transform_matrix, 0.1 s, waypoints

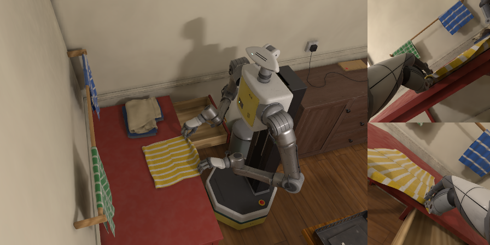R 421 -148 825, 31 2 -95, 95 6 31, 0, tips 19 53 130, 26 63 136, 6 58 134, -11 55 131. L 416 115 817, 76 -6 -64, -64 5 -77, 0, tips 19 -52 130, 28 -62 135, 6 -61 135, -11 -57 131. Base. Camera 804 1041 2328, -20 -65 -74, -96 28 0
right matrix: -0.069 0.949 0.306 0.421 0.998 0.064 0.024 -0.148 0.003 0.307 -0.952 0.825; gripper: 0.000; thumb: 0.019 0.053 0.130; index: 0.026 0.063 0.136; middle: 0.006 0.058 0.134; ring: -0.011 0.055 0.131
left matrix: -0.075 -0.640 0.764 0.416 -0.997 0.049 -0.057 0.115 -0.001 -0.766 -0.642 0.817; gripper: 0.000; thumb: 0.019 -0.052 0.130; index: 0.028 -0.062 0.135; middle: 0.006 -0.061 0.135; ring: -0.011 -0.057 0.131
base: 0.000 0.000 0.000

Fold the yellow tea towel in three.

right matrix: -0.068 0.951 0.302 0.424 0.998 0.065 0.019 -0.148 -0.002 0.303 -0.953 0.829; thumb: 0.021 0.076 0.117; index: 0.022 0.040 0.125; middle: 0.006 0.050 0.130
left matrix: -0.074 -0.646 0.760 0.418 -0.997 0.048 -0.056 0.116 0.000 -0.762 -0.648 0.820; thumb: 0.021 -0.076 0.117; index: 0.021 -0.041 0.126; middle: 0.005 -0.051 0.130; ring: -0.011 -0.056 0.131
base: -0.001 0.000 0.000
